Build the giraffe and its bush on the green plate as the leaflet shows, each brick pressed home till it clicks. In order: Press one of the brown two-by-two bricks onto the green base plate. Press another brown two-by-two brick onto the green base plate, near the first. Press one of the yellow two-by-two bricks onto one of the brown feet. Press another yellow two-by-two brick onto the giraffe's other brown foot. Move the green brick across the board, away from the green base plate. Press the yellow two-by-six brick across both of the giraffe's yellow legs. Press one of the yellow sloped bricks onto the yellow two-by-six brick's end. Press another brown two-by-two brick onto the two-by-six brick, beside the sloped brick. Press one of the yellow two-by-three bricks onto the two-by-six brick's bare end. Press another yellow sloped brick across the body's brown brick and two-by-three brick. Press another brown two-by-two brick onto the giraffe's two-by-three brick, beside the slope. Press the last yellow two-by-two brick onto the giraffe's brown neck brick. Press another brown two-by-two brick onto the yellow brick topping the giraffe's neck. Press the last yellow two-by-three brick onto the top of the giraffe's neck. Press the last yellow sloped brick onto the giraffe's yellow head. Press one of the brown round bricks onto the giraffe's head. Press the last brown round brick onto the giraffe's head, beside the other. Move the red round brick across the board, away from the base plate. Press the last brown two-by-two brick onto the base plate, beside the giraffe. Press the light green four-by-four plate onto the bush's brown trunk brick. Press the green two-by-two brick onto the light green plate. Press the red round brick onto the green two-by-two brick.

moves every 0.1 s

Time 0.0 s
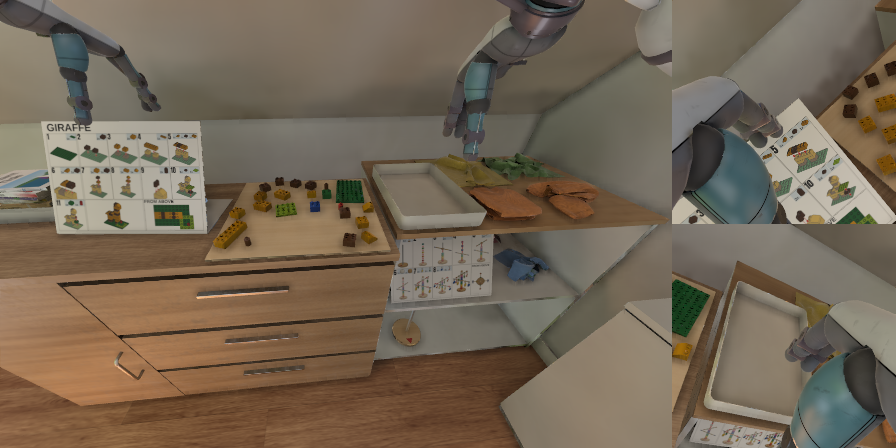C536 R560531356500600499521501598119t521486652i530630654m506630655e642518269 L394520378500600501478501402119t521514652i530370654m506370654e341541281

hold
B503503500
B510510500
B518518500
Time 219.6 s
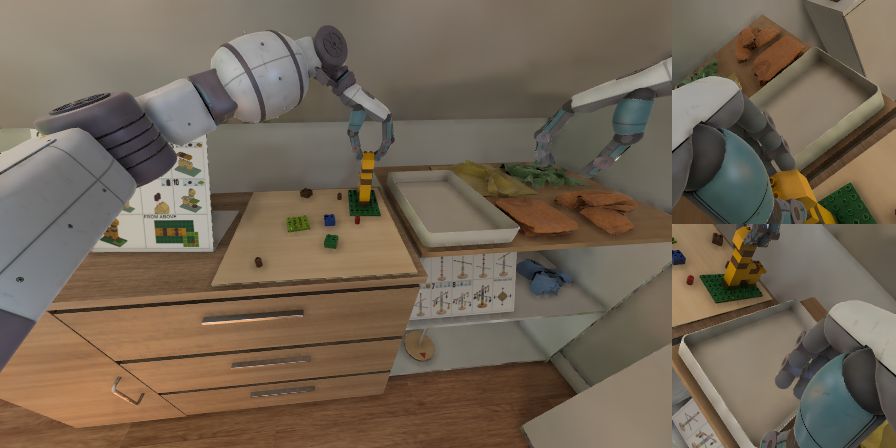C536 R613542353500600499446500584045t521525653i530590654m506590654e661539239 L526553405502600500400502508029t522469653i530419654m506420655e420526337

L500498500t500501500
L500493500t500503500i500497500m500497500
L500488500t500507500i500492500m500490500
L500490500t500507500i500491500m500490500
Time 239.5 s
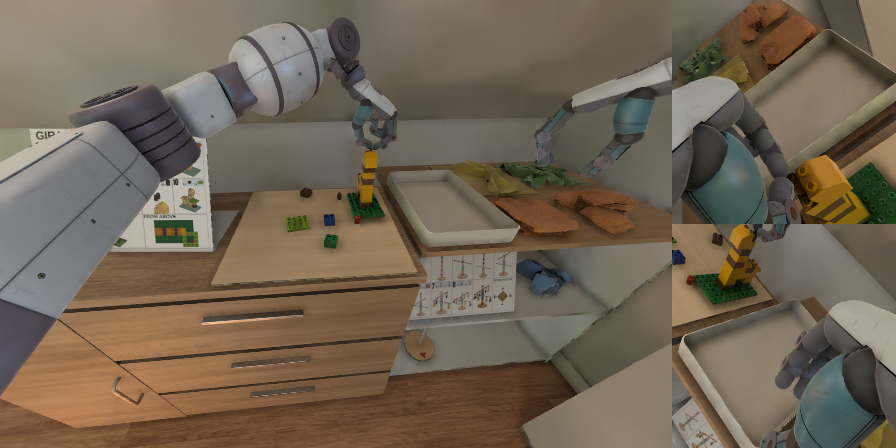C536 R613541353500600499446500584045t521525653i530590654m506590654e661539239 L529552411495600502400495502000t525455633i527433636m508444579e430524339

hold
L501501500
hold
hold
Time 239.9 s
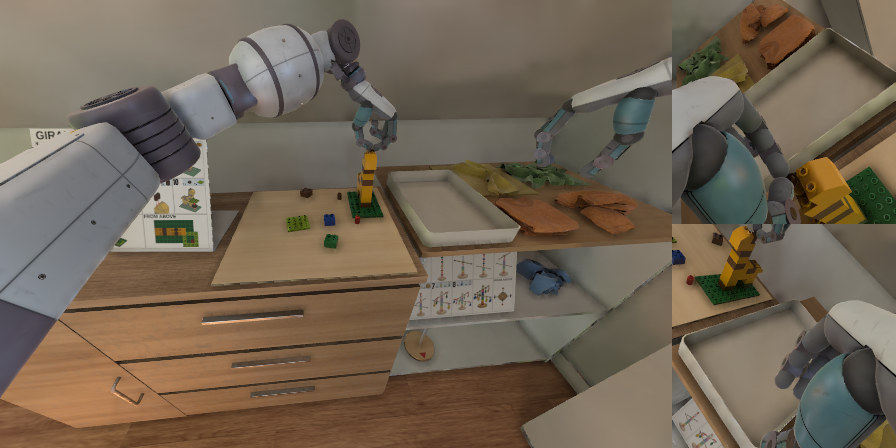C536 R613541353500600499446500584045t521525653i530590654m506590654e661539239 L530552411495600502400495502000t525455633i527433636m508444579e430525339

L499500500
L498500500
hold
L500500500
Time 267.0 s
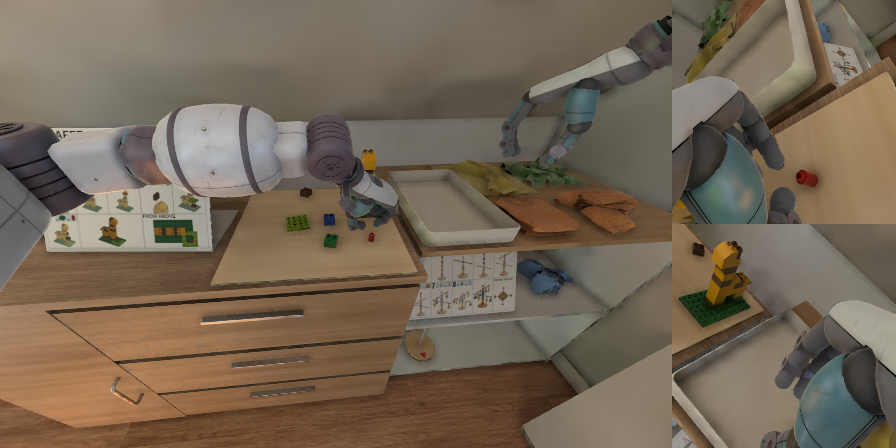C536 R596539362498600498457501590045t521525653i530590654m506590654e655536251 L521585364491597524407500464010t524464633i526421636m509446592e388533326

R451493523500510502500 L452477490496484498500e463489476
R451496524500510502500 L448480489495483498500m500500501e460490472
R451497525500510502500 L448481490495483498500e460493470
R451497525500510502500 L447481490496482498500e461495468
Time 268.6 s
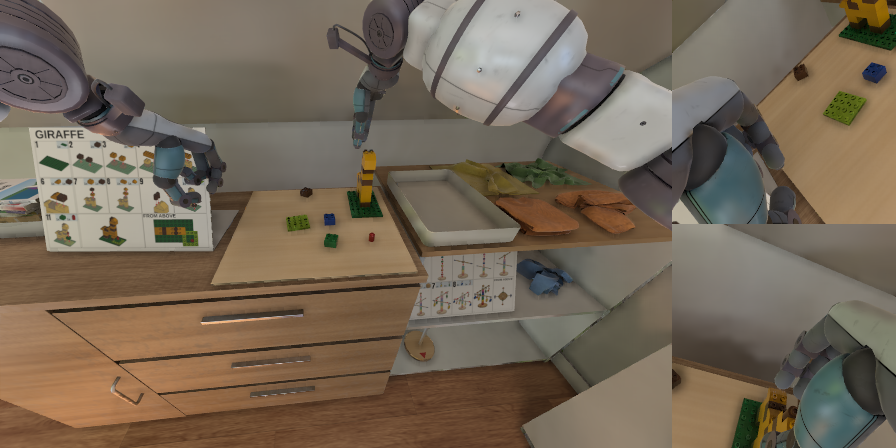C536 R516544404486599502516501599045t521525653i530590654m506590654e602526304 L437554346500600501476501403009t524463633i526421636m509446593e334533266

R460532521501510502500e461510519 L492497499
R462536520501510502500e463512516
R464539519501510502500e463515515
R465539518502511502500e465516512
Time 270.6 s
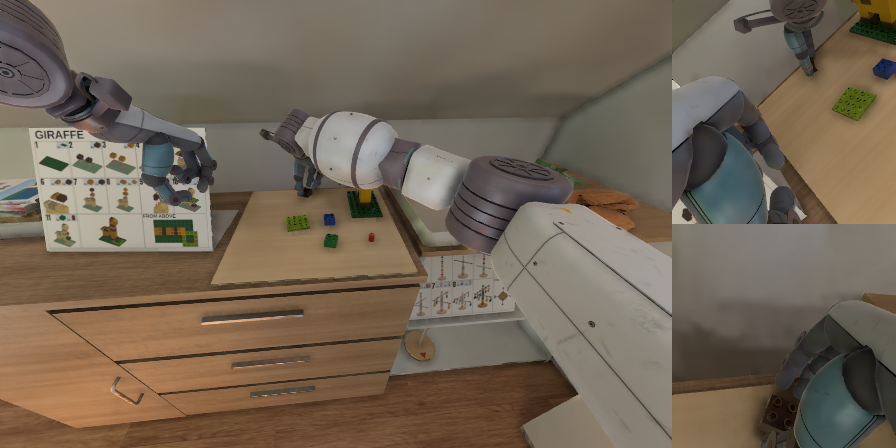C536 R478592427481598510548500588045t521525653i530590654m506590654e560543317 L435553346500600500478500402009t524463633i526421636m509446593e333533264

hold
hold
hold
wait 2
R500500499
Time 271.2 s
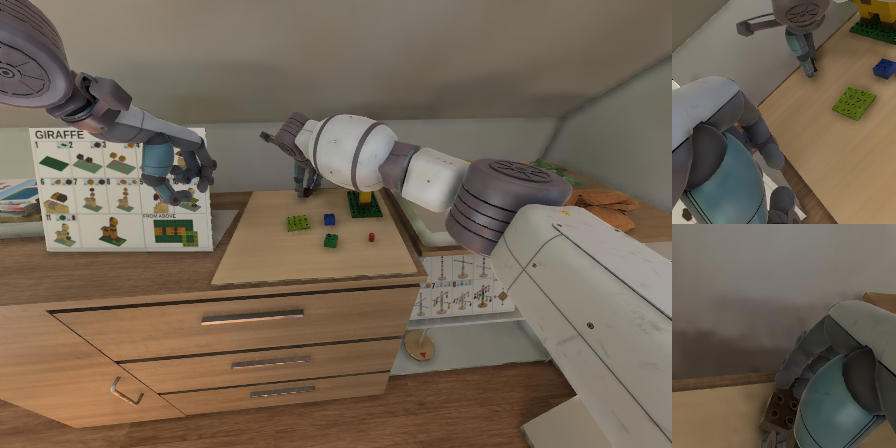C536 R478593427481598510548500588045t521525653i530590654m506590654e560543317 L435553346500600500478500402009t524463633i526421636m509446593e333533264

R500499499
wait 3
Rt501502500i500499500m500499500
Rt501506500i500495500m500496500
hold
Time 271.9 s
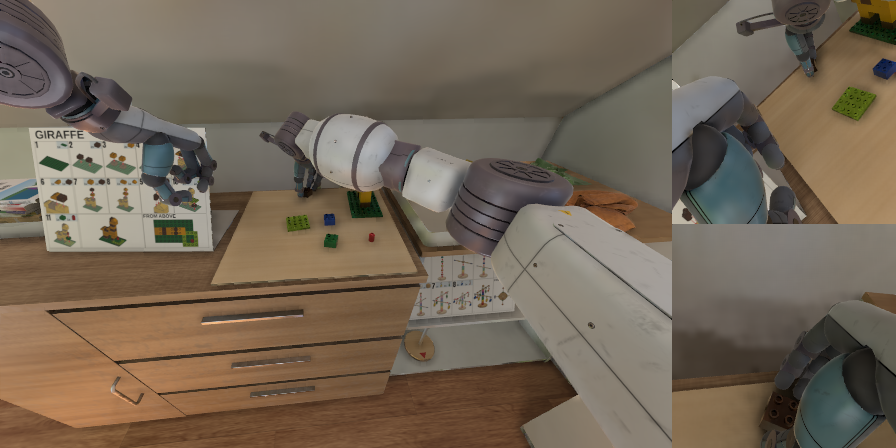C536 R478592427481598510548500588042t521527653i530589654m506589654e560543317 L435553346500600500478500402009t524463633i526421636m509446593e333533264

Rt500504500i500495500m500496500
Rt500503500i500495500m500496500
Rt500503500i500495500m500496500
Rt500503500i500495500m500496500
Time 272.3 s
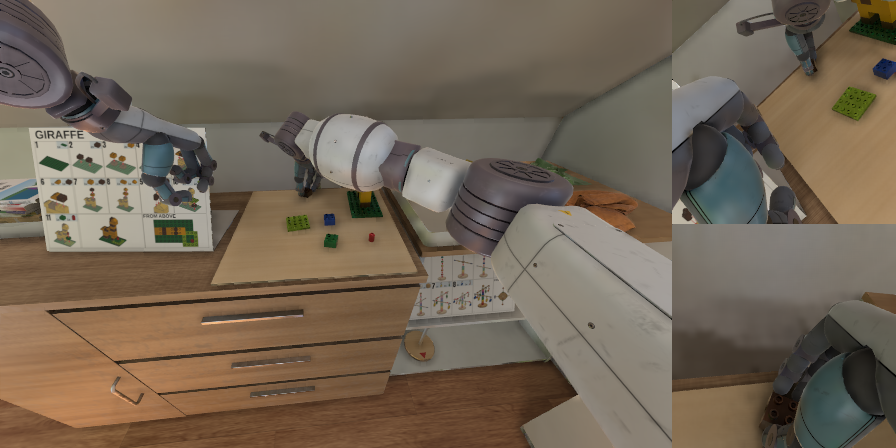C536 R478592427481598510548500588031t522532653i530582655m506584654e560543317 L435553346500600500478500402009t524463633i526421636m509446593e333533264

Rt500503500i500495500m500496500
Rt500499500i500501500m500496500
Rt500504499i500497499m500499500
Rt501516496i499490497m500497499
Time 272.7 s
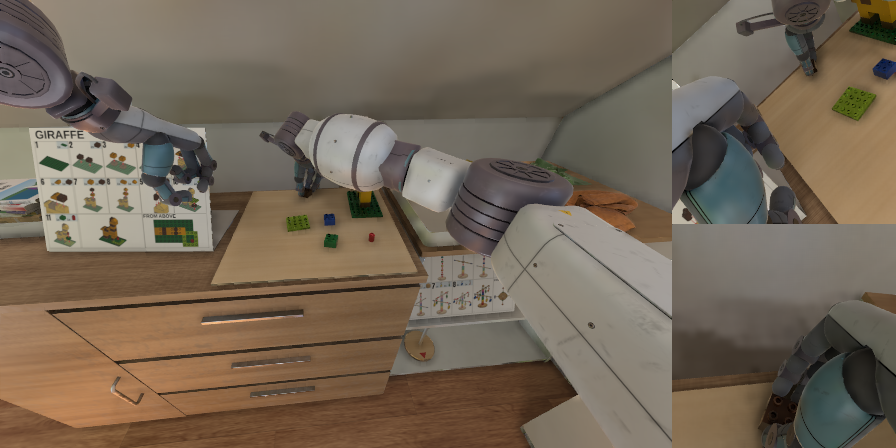C536 R478592427481598510548500588029t522532653i530580654m506581654e560543317 L435553346500600500478500402009t524463633i526421636m509446593e333533264

Rt502528492i499482495m500494497
Rt503530490i499481493m501491496
R500495500i500480493m501490496
R500489500
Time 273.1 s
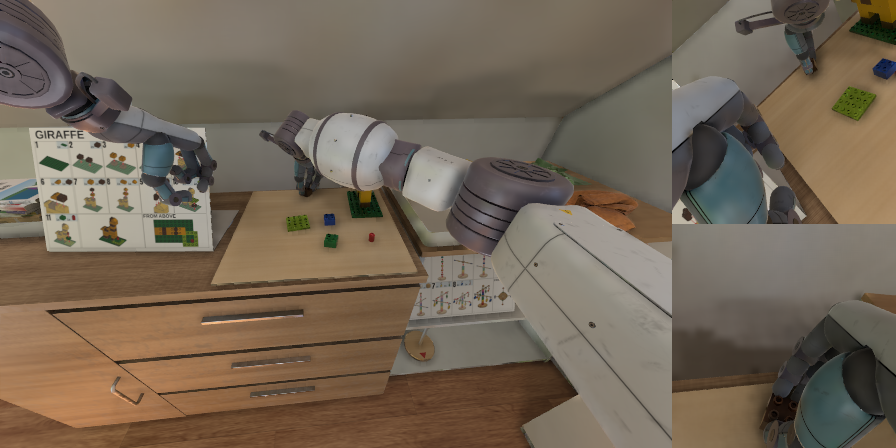C536 R478591426481598510548500588025t522535653i530579654m506581654e560543317 L435553346500600500478500402009t524463633i526421636m509446593e333533264

R500482500t503529491
R500480500e499487500
R500486500
hold
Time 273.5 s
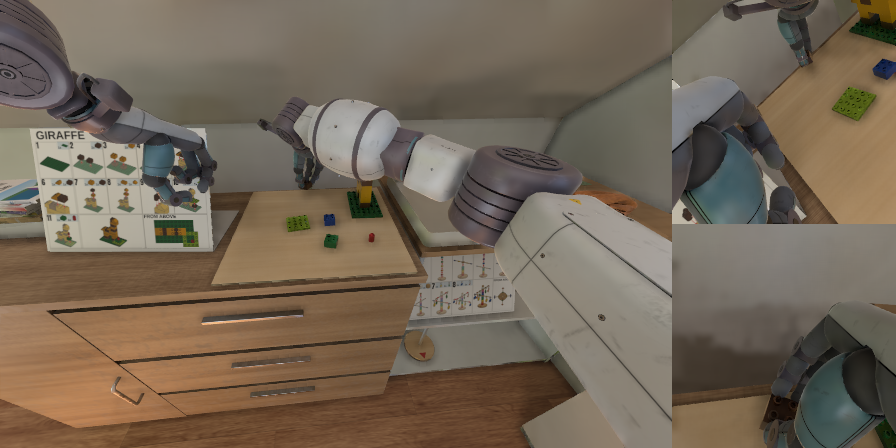C536 R478585427481598510548500588025t521535653i530579654m506581654e560539318 L435554346500600500478500402009t524463633i526421636m509446593e333533265

hold
hold
R501498486500507500500
R504495470500514501500
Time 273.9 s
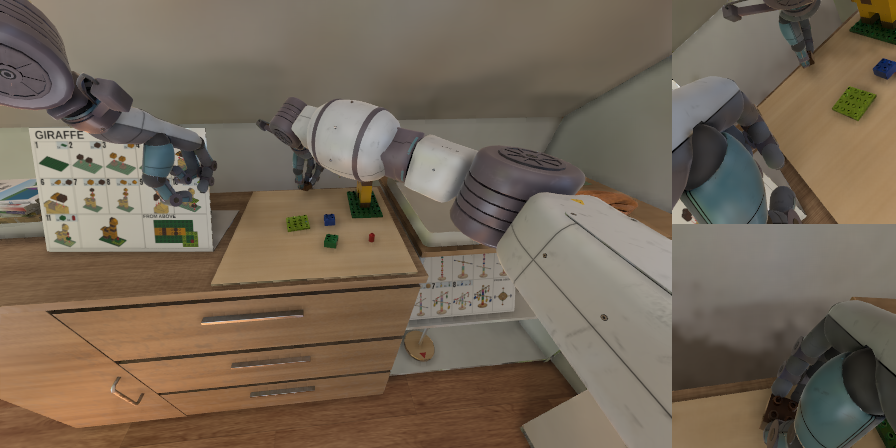C536 R478585425482598511551500586025t521535653i530579654m506581654e560539317 L435554346500600500478500402009t524463633i526421636m509446593e333533264

R508495463501518501500e516496498
R514498464500519500500e515496498
R520500467499519500500e515498498
R524500470499519500500e515501498
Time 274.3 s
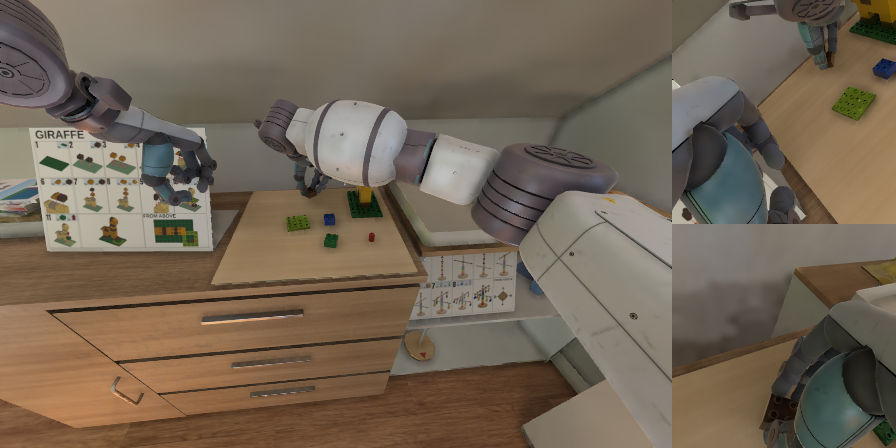C536 R483583410484597517572500570025t521535653i530579654m506581654e568538316 L435553346500600500478500402009t524463633i526421636m509446593e333533264

R528499473499519500500e514501498
R529500474499519500500e513500498
R531500477499519500500e515489497
R532501478499519499500e515478496
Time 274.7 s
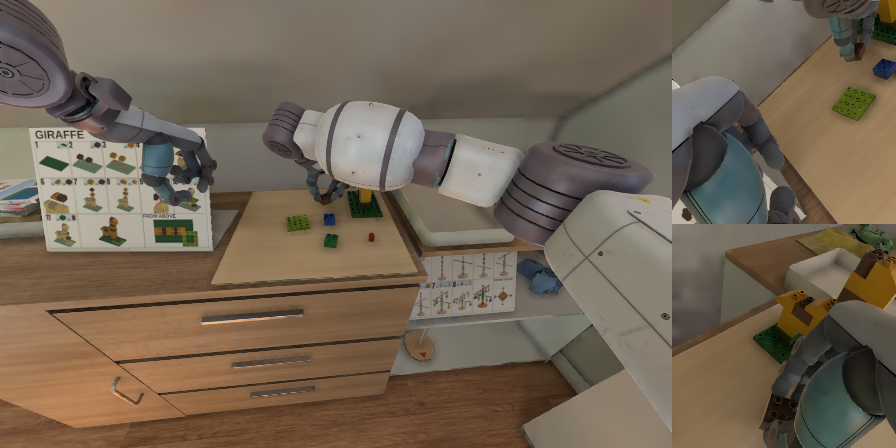C536 R497583398489597522590500545025t521535653i530579654m506581654e575537315 L435553346500600500478500402009t524463633i526421636m509446593e333533264

R534500482499520499500e513469495
R535500486499520500500e513469494
R537500493499519500500e511471494
R537503499499518500500e507470494
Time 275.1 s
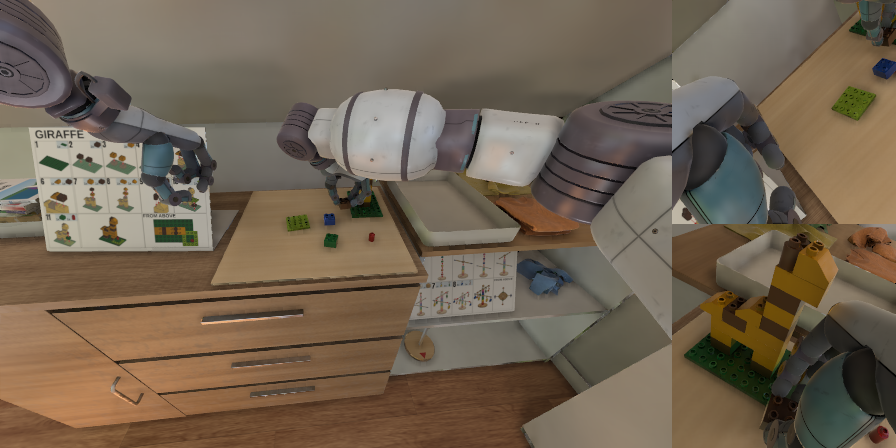C536 R512584393495597525598501518025t521535653i530579654m506581654e581526312 L435553346500600500478500402009t524463633i526421636m509446593e333533265

R531509503499516500500e502478496
R522515503499513499500e499494499
R511513502499507499500
hold
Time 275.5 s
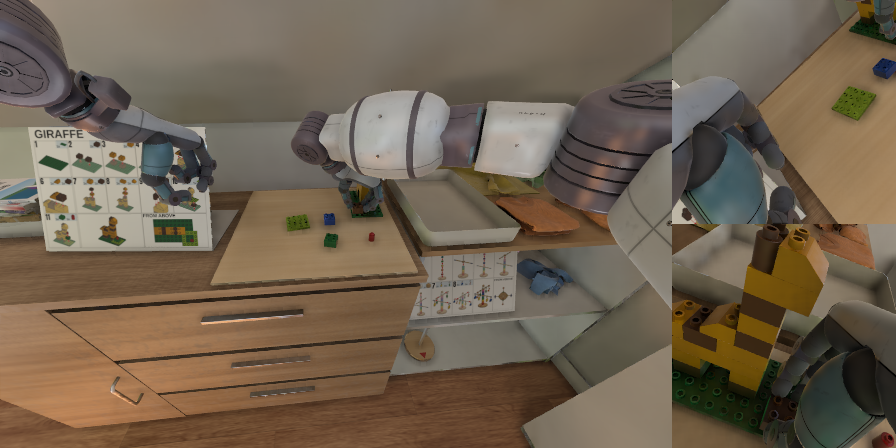C536 R520588394499597525600501503025t521535653i530579654m506581654e582521311 L435553346500600500478500402009t524463633i526421636m509446593e333533264

hold
hold
Rt504529490
hold
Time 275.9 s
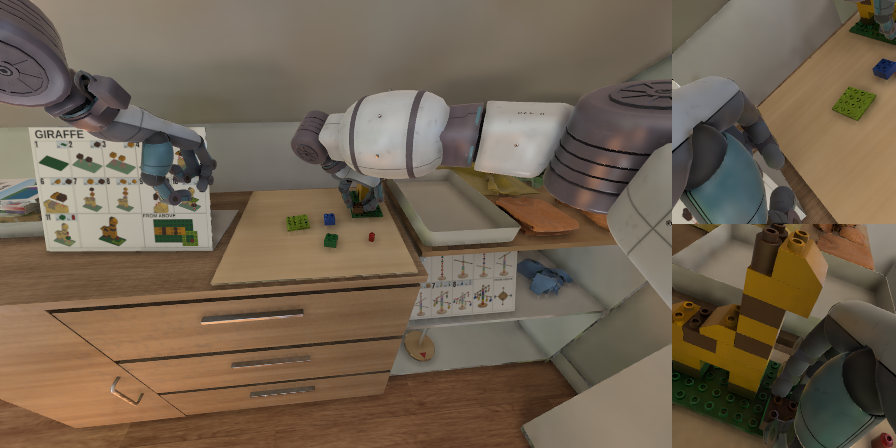C536 R520588394499597525600500503025t522535653i530579654m506581654e582521312 L435553346500600500478500402009t524463633i526421636m509446593e333533265

R499501500500501499500
R498502499500502498500
R498503498
R499504499
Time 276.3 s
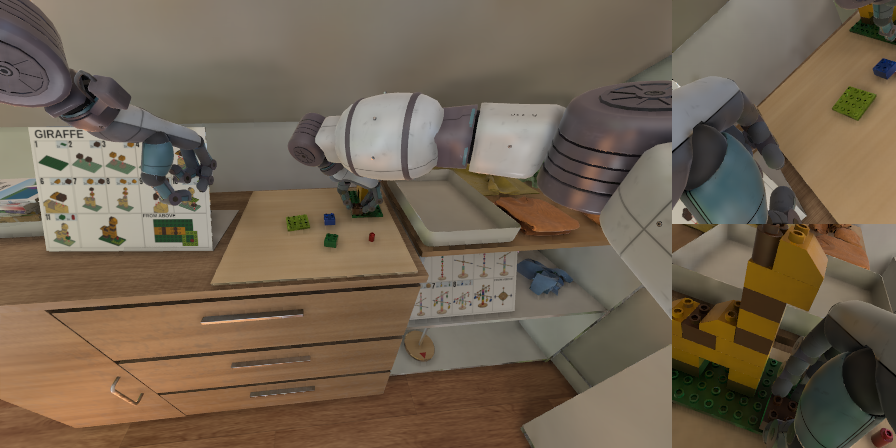C536 R519589394501597525600498502025t522535653i530579654m506581654e581521312 L435553346500600500478500402009t524463633i526421636m509446593e333533264

R500504500
R500502499
R500501499
R501501500
R501501501
hold
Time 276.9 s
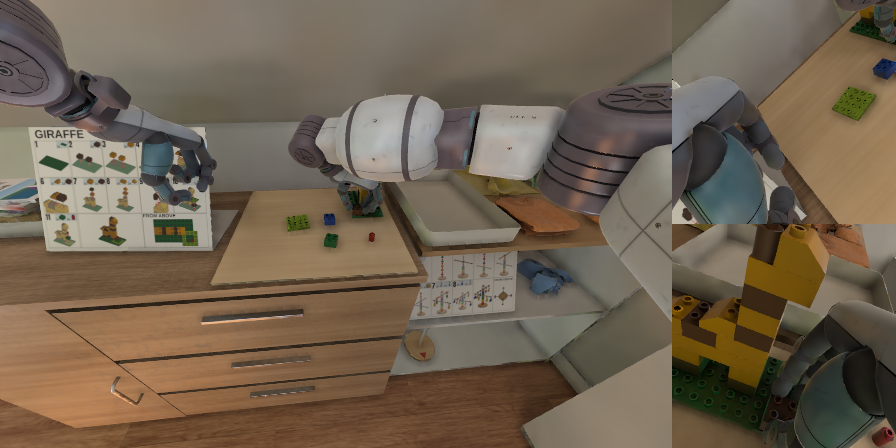C536 R519589394501597525600499502025t522535653i530579654m506581654e581522312 L435553346500600500478500402009t524463633i526421636m509446593e333533265

R500501501
R499501501
hold
R499501500
R499502499
R500502499
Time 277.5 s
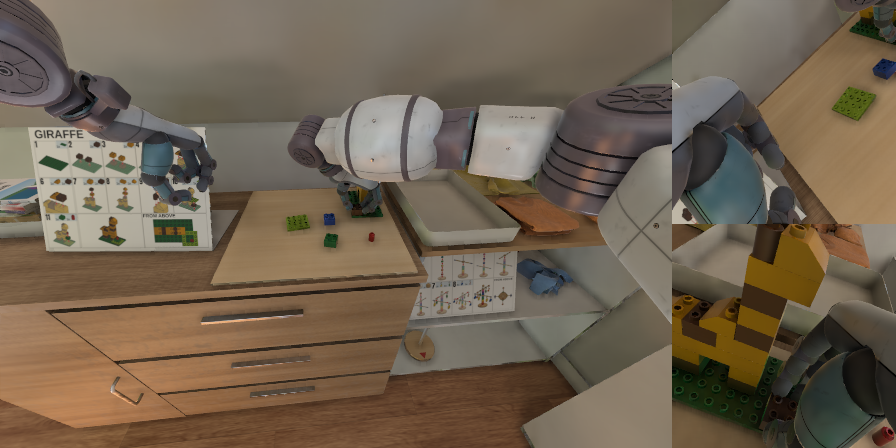C536 R519589394501597525600498502025t522535653i530579654m506581654e580522312 L435553346500600500478500402009t524463633i526421636m509446593e333533265

hold
R500502500
R500504501
R500506501
R500507500
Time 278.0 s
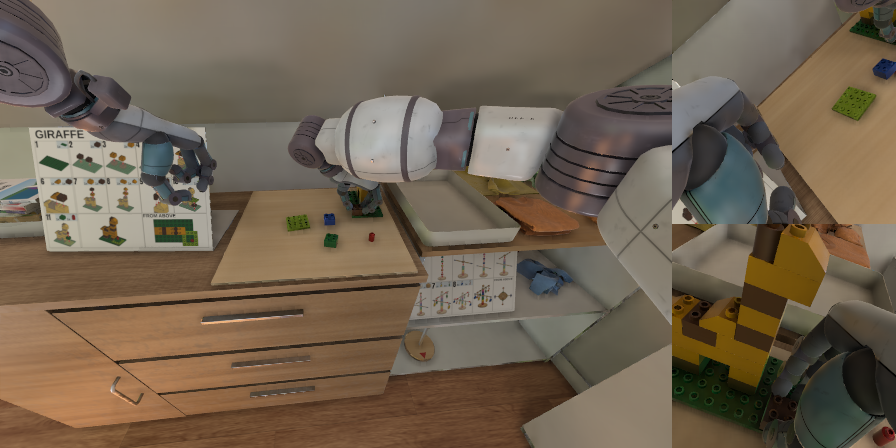C536 R519590394501597525600498502025t522535653i530579654m506581654e580522312 L435553346500600500478500402009t524463633i526421636m509446593e333533265

R500509500
R500511501
R500511501
R500512500
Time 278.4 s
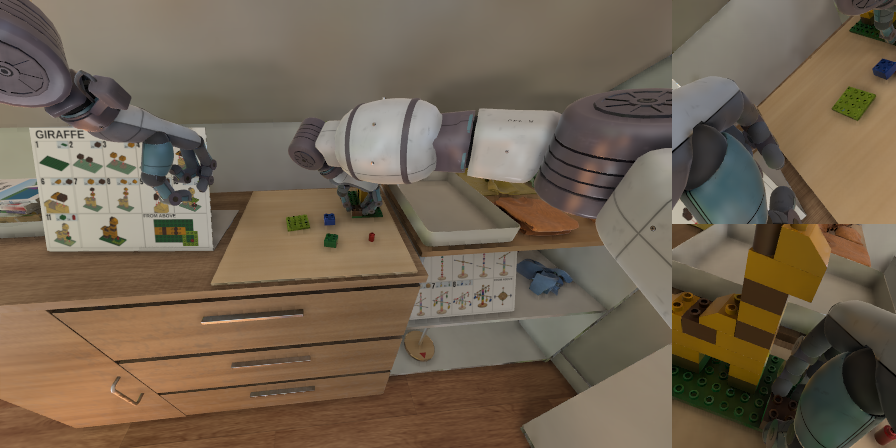C536 R519591394501597525600498502025t522535653i530579654m506581654e580523313 L435553346500600500478500402009t524463633i526421636m509446593e333533265

R500514501
R500515501
R500501501
hold
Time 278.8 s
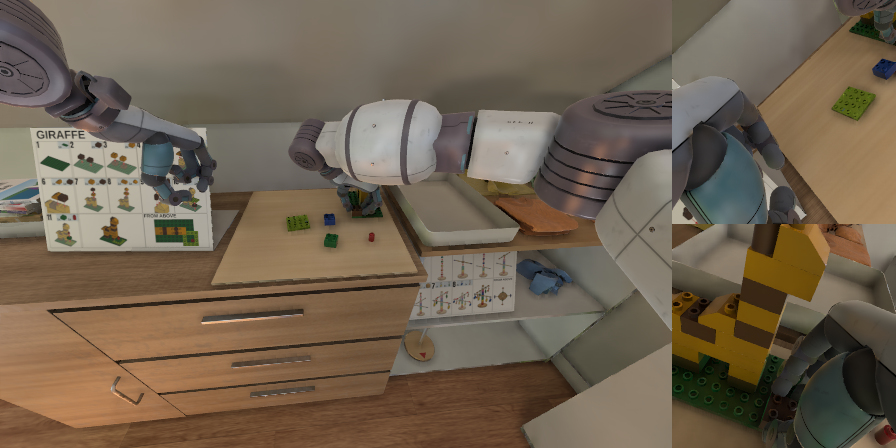C536 R519590394501597525600498502025t523534653i531579654m506581654e581523313 L435553346500600500478500402009t524463633i526421636m509446593e333533265

hold
hold
hold
hold
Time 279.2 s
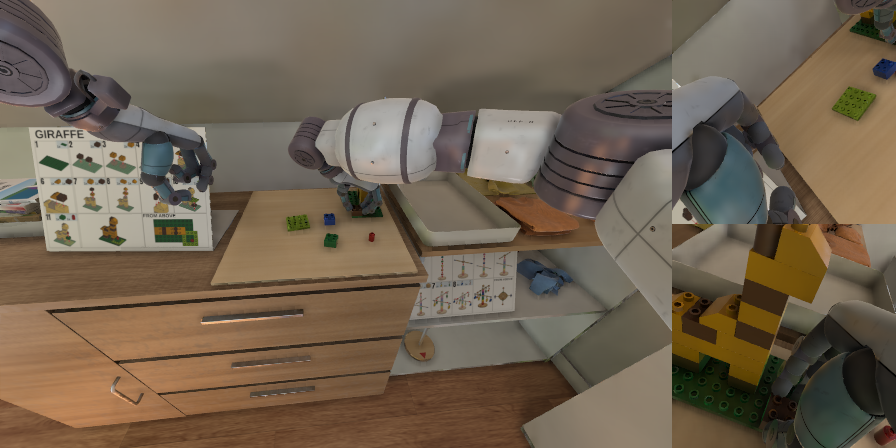C536 R519590394501597525600498502025t522534653i530579654m506581654e581523312 L435553346500600500478500402009t524463633i526421636m509446593e333533265

R500502500t501515496i499490497m500495498 Lt500503500i499496500
Rt501500500i500499500m500499500 Lt500507501i499493500
R500501500t500499500i500501500m500501500 Lt501510501i499490500
R500500500 Lt501510500i499489500
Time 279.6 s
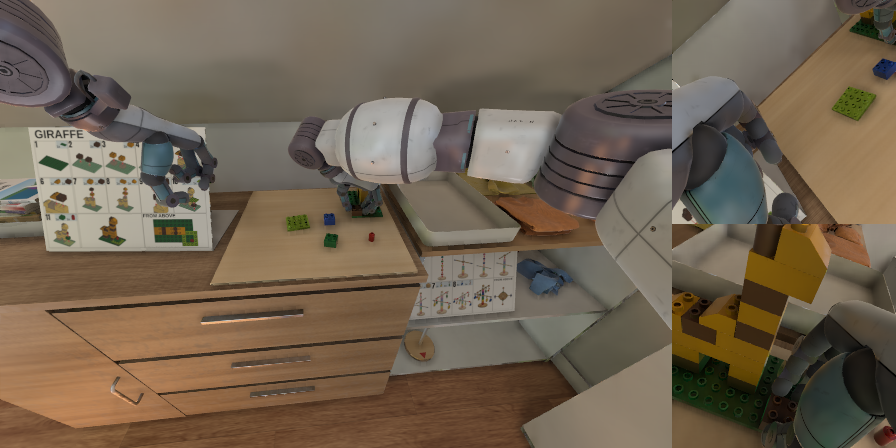C536 R519590394501597525600498502029t522532653i530581655m506582654e581523312 L435553346500600500478500402021t524471634i525413636m509446593e333533265

Rt500500499i500501500m500501500 Lt499511506i498489506
R500498500i500501500m500501500 Lt497508507i498492507
R500493500t500496500i500505500m500505500 Lt498505505
R500487498t499492501i500510500m500509500 L502502502500499500500t498502502
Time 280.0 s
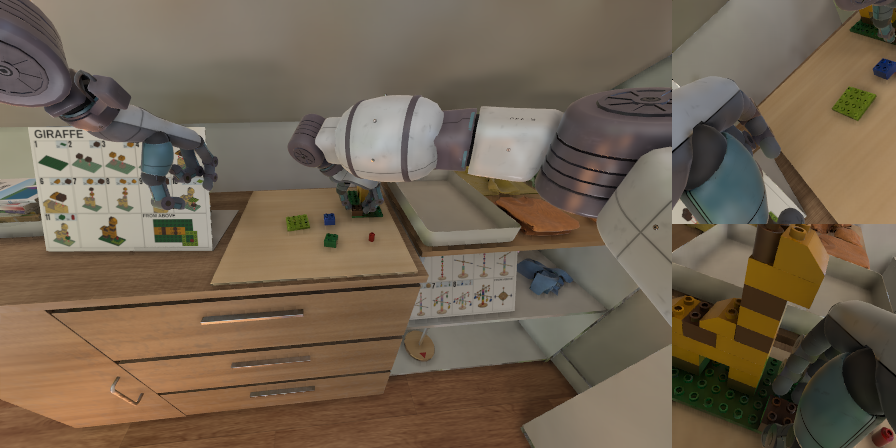C536 R519588393501597525600498502034t522530652i530584655m506585654e581523312 L435553346500600500478500402035t522480640i523403642m509446593e333533264

R502482487499494500500t499493501i500508500m500507500 L511510510500496499500t499501501
R506480476497488500500e524472486 L521519520500493498500
R519480470497484500500t500499500e537461479 L529524527500490497500t502500500
R530481469496482500500e549468473 L532526530500488497500
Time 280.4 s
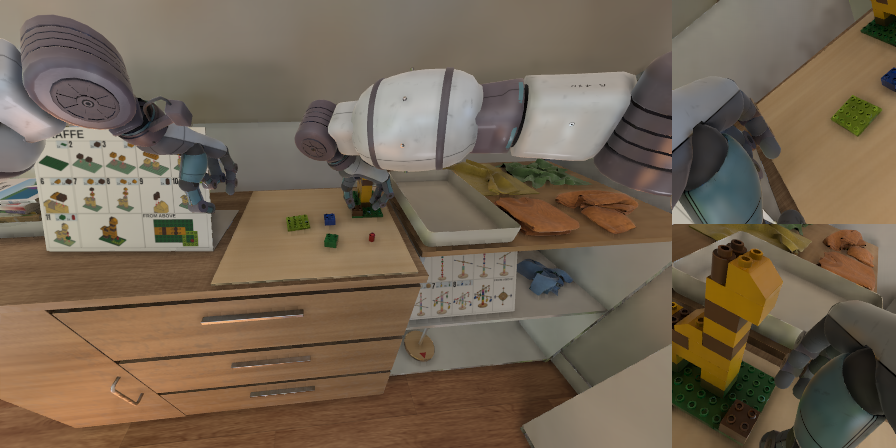C536 R524581384498598522598498519045t522525653i530590655m506591654e590513307 L444561355504600499489500401036t522481641i523403643m509446593e338532274

R536482469495482499500i499500500e554479470 L533528530500488497500t501500500
R538484471495482499500e553485468 L533529531500488497500
R537484473495481499500e551488466 L532529531501488496500
R537483473495481499500e550490463 L531528530502488496500
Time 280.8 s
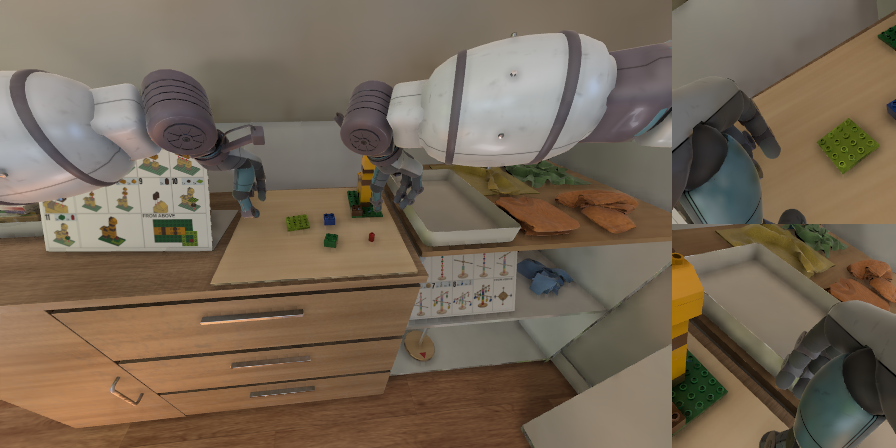C536 R539574371494599514589499545045t522525653i530590655m506591654e612505293 L458573367509600499507499400036t523481641i523403643m509446593e348531291

R537483472496482498500e549491460 L531528529502489497500
R538483472496482498500e549501459 L530527528502489497500
R538484473496482498500e548508458 L526525525501490498500
R538485473496482498500e546506454 L521521520501492498500
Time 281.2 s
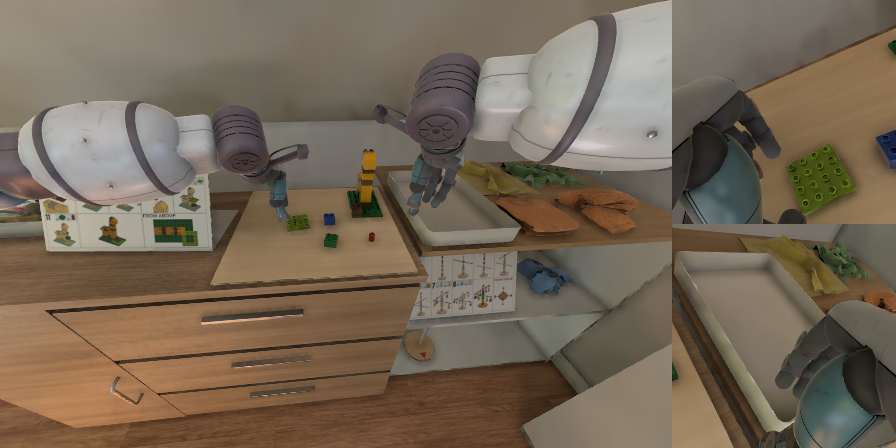C536 R554567359494600507574499567045t522525653i529590655m506591654e632505276 L470584378513599502522499402036t523481641i523403643m509446593e360533305

R537484473497482497500e541502452 L512512512
R536483472497482497500e538502450
R535483472497482497500
R535484473497482497500 L500500499
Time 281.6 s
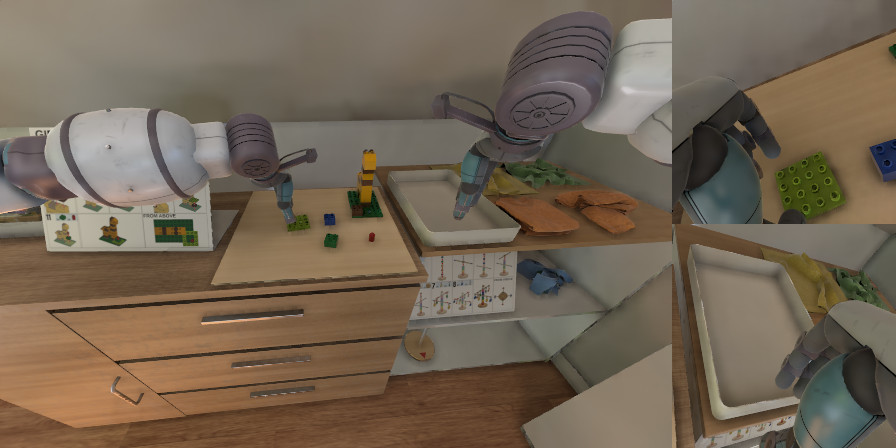C536 R570560347498600503553499585045t522525653i529590655m506591654e648506256 L472586381514599503523500403036t523481641i523403643m509446593e363534309

R534486476498483497500
R529489481498486498500
R516493488498492499500
R505497496
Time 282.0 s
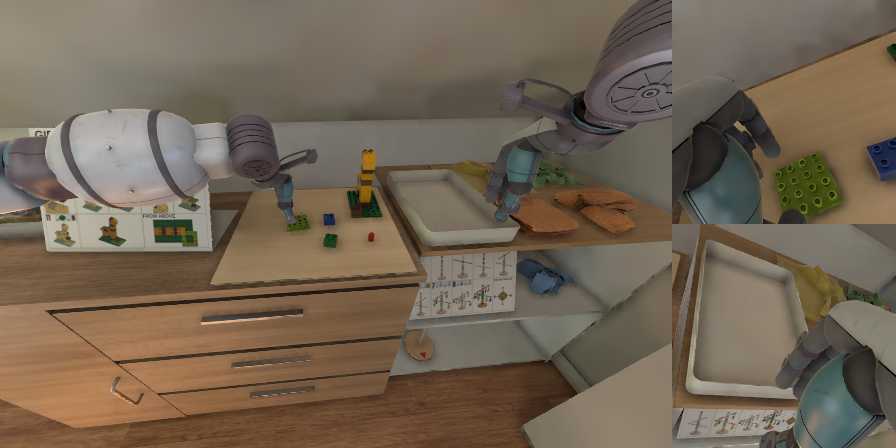C536 R579556340500600500538500592045t522525653i529590655m506591654e656511239 L472586380514599503523500403036t523481641i523403643m509446593e363534309

hold
hold
hold
hold
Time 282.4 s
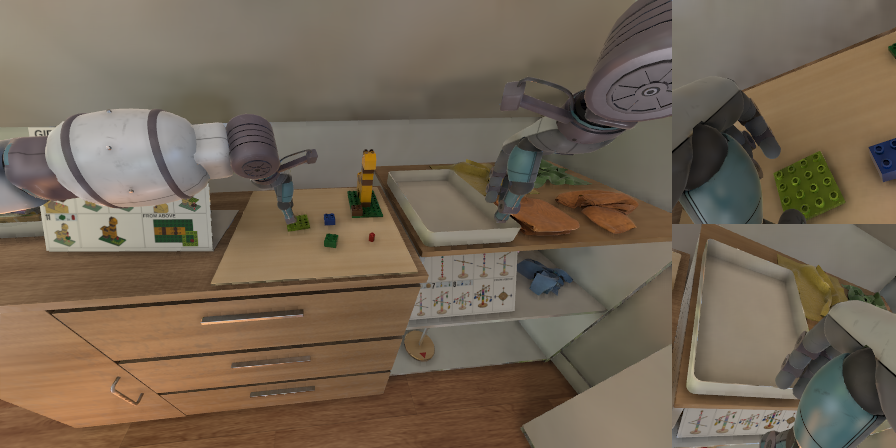C536 R579556340500600500538500592045t522525653i529590655m506591654e657511239 L472586380514599503523500403036t523481641i523403643m509446593e363534308

hold
L500499500
hold
hold
hold
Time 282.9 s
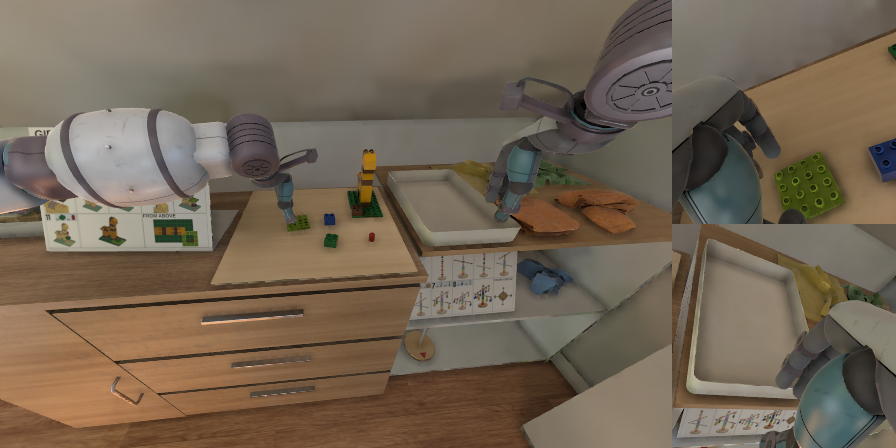C536 R579556340500600500539500592045t522525653i529590655m506591654e657511239 L472586380514599503523500403036t523481641i523403643m509446593e363534309

L504510505
L507519509
L505523508
L502519503
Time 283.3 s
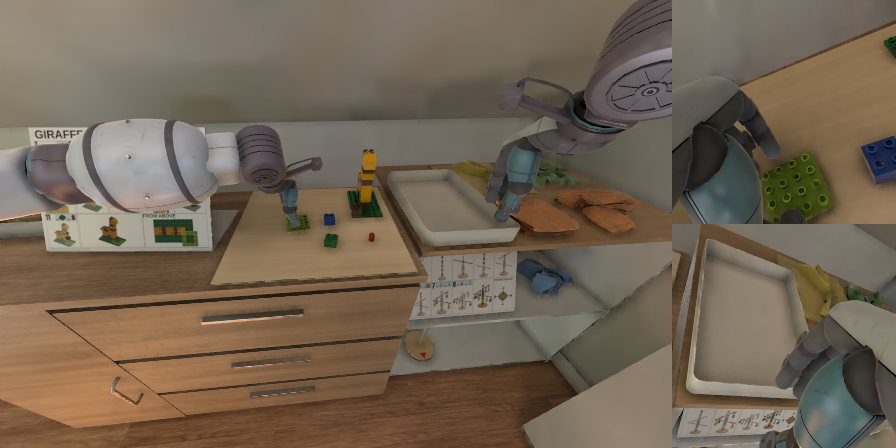C536 R579556340500600500539500592045t522525653i529590655m506591654e657511239 L474592383513599503523499403036t523481641i523403643m509446593e365537311

L500510500
L500503499
hold
hold
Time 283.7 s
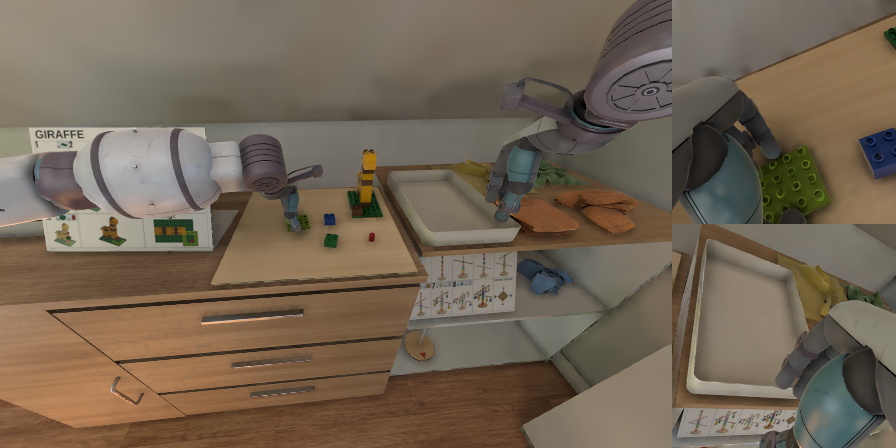C536 R579556340500600500539500592045t522525653i529590655m506591654e657511239 L474595383514599503523500403036t523481641i523403643m509446593e365538311

hold
hold
L499500500
L499500501
Le500496500
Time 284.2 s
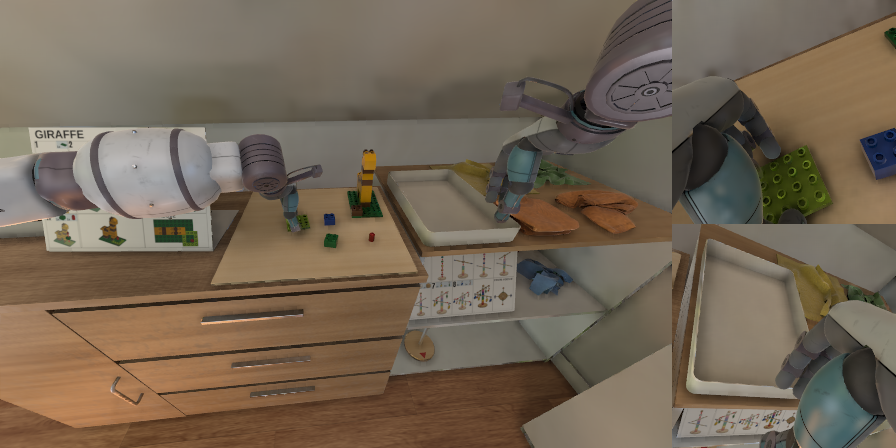C536 R579556340500600500539500592045t522525653i529590655m506591654e657511239 L474595383514599503523500403036t523481641i523403643m509446593e365538311

hold
hold
hold
L499501500
L500503500
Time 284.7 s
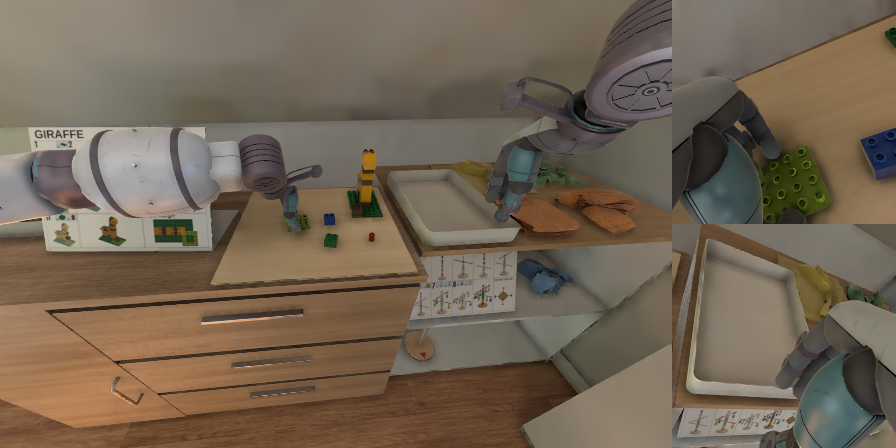C536 R579556340500600500539500592045t522525653i529590655m506591654e657511239 L474595383514599503523500403036t523481641i523403643m509446593e365537311

L500504500
L500504500
L500500500
hold
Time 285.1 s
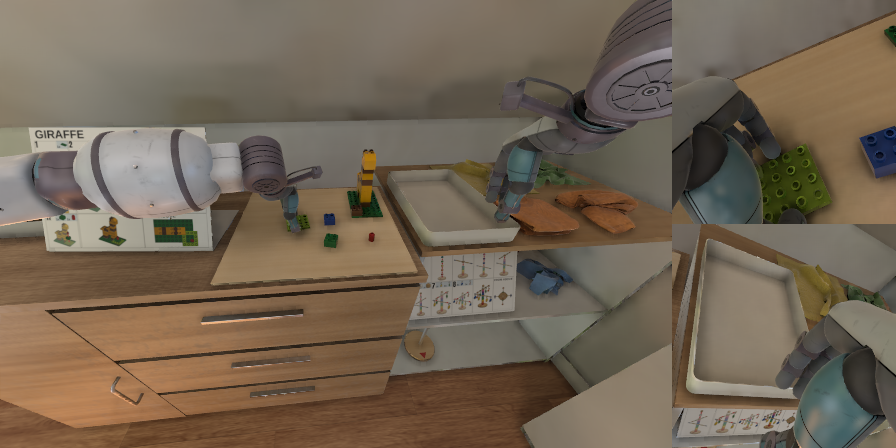C536 R579556340500600500539500592045t522525653i529590655m506591654e657511239 L474595383514599503523500403036t523481641i523403643m509446593e365538311

hold
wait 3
Lt501499497i501502497
Lt501496493i501505492
Lt500501500
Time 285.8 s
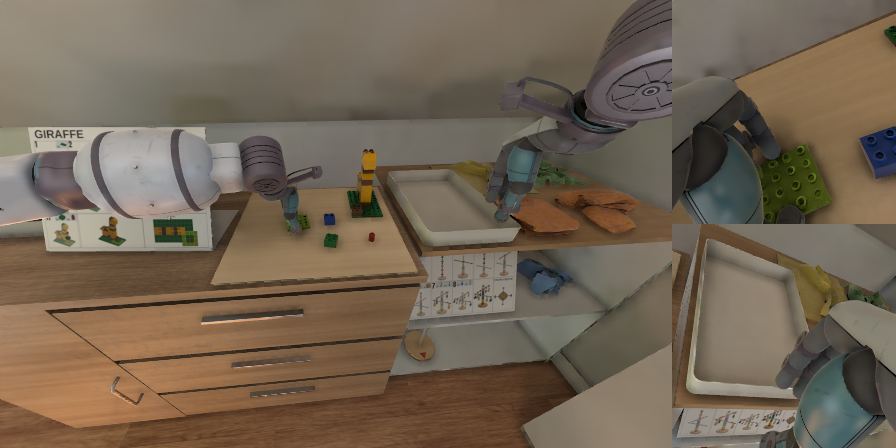C536 R579556340500600500539500592045t522525653i529590655m506591654e657511239 L474595383514599503523500403033t524479637i524405638m509446593e365538311

Lt500501503i501504496
Lt500498501i500502502m500500499
Lt501493498i500502503m500500497
Lt500491497i500504502m500501496
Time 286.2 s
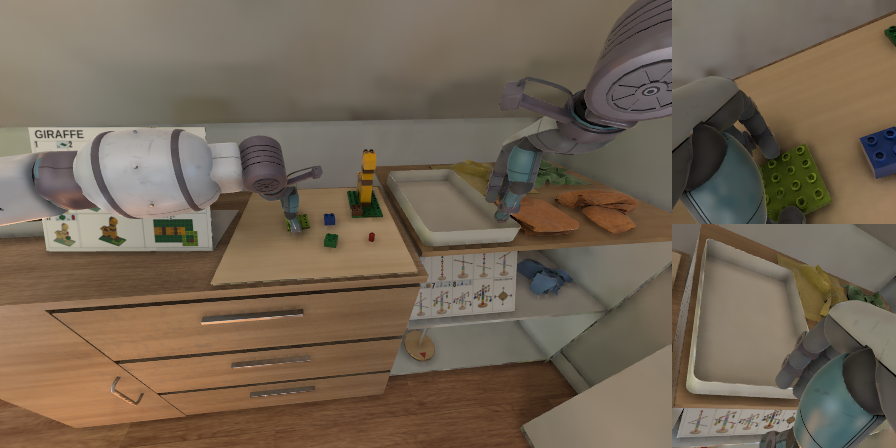C536 R579556340500600500539500592045t522525653i529590655m506591654e657511239 L474595383514599503523500403033t524479638i524405639m509446591e365538311

Lt500493498m500500496
Li501507498m500500496
Lm500500496
Lm500500496
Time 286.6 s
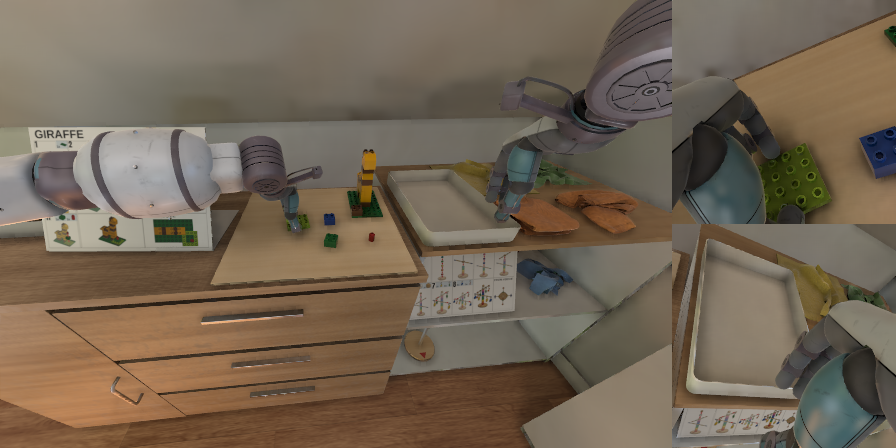C536 R579556340500600500539500592045t522525653i529590655m506591654e657511239 L474595383514599503523500403032t524479638i524405639m509446586e365538311

Lm500500496
hold
L500499500m500500496
L500496500
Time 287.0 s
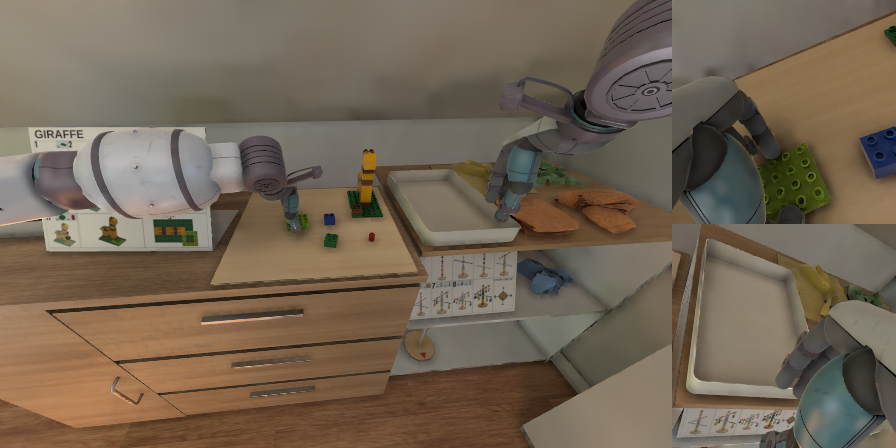C536 R579556340500600500539500592045t522525653i529590655m506591654e657511239 L474595383514599503523500403033t524479638i524405639m509446581e365538311

L500492500
L500490500m500499498
L500488500
L500486500
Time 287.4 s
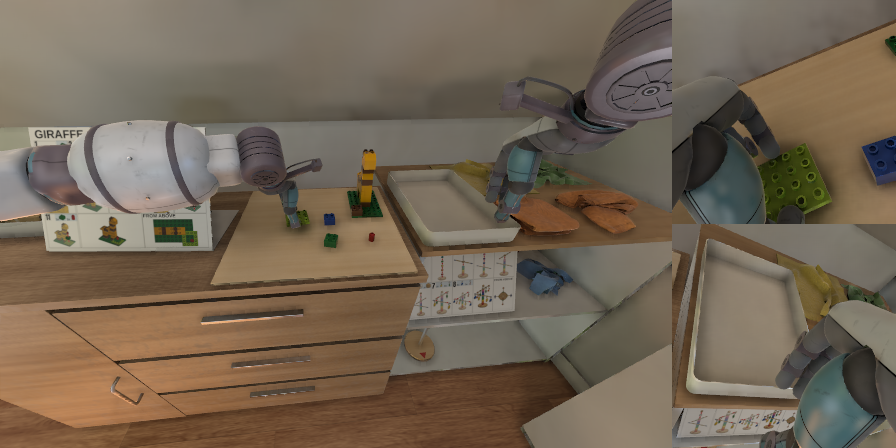C536 R579556340500600500539500592045t522525653i529590655m506591654e657511239 L474591383514599503523500403033t524479638i524405639m509445579e365537311

L500486500
L500491500
hold
hold
hold
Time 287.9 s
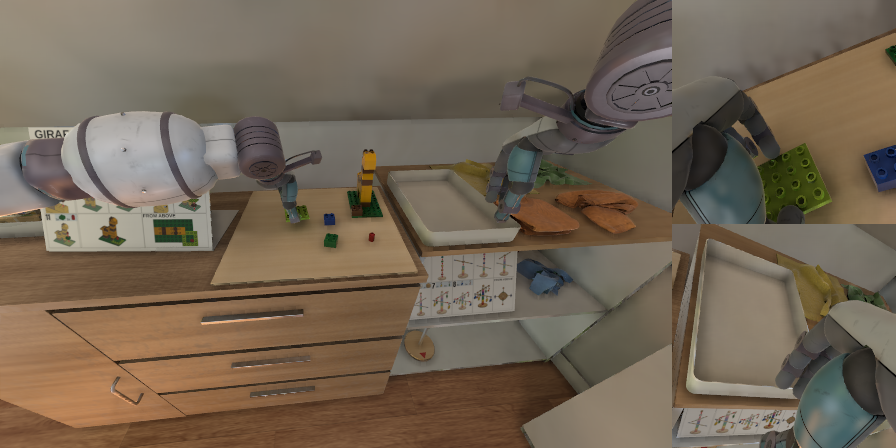C536 R579556340500600500539500592045t522525653i529590655m506591654e657511239 L474587383514599503523500403033t524479638i524405639m509445579e365535311

L515497503500502500500
L531493506501505500500e522494518
L543492509501507500500e531492524
L547493510500507500500e534492525
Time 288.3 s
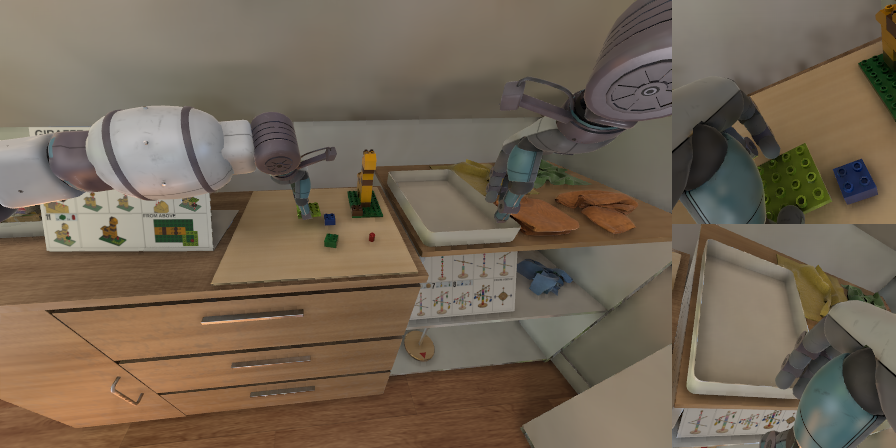C536 R579556340500600500539500592045t522525653i529590655m506591654e657511239 L485585385514599503518500402033t524479638i524406639m509445579e373534317

L548494510500507500500
L548494510501508500500
L547498510501508500500
L545501510500507499500e535500519
